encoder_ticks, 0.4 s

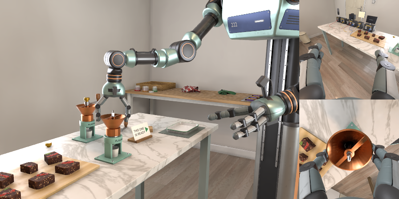R joints 40 -7 49 -8 -88 -165, 622 -183 169, 3 -4 -100, -98 18 -4, 93, tips 0 -58 146, 12 53 146, -12 53 146. L joints -29 40 108 94 -4 30, 491 341 260, 92 -26 -29, -28 -96 -2, 126, tips 0 75 145, 12 -74 147, -12 -74 147. Torso joints 932. Base. Camera 920 863 422, -40 -90 -16, -92 40 1
2505,1972,2606,1961,1051,167,93,0,-58,146,12,53,146,-12,53,146,1717,2507,3277,3115,2003,2384,126,0,75,145,12,-74,147,-12,-74,147,932,0,0,2048

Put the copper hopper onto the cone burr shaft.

2512,1971,2589,1958,1056,254,79,0,-47,147,12,45,147,-12,44,148,1719,2506,3276,3114,2001,2385,126,0,75,145,12,-74,147,-12,-74,147,932,0,0,2048
